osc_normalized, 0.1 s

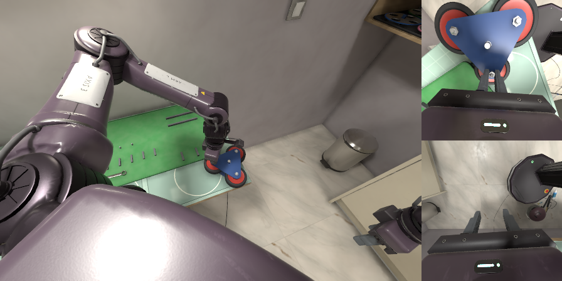R 370 -290 973, 0 1 -100, -82 57 0, 50. L 422 196 855, 0 0 -100, -97 -23 0, 12. Base. Head 30 54. Camera 118 36 1469, 51 29 -81, 50 -87 0

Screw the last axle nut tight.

[0.000, 0.000, 0.000, 0.000, 0.000, 0.000, 0.09, 0.000, 0.000, 0.000, 0.000, 0.001, -0.342, 1.00, 0.000, 0.000, 0.000, 0.000, 0.000]
